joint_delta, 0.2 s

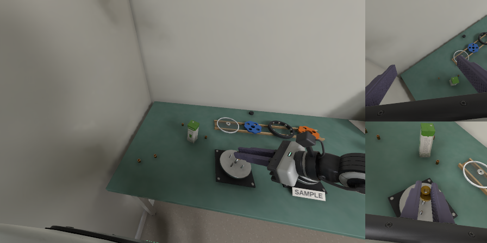R joints 60 80 -79 133 -109 30 3, 426 -161 114, 47 61 -64, 79 -61 0, 20. L joints 151 -16 127 45 -110 -94 137, 586 183 602, 57 -31 -76, -48 -88 0, 128. Torso joints 395. Base. Camera 151 13 517, 71 11 -70, 16 -99 0

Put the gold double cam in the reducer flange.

R497504498500505498494491 L500500500501500500500500
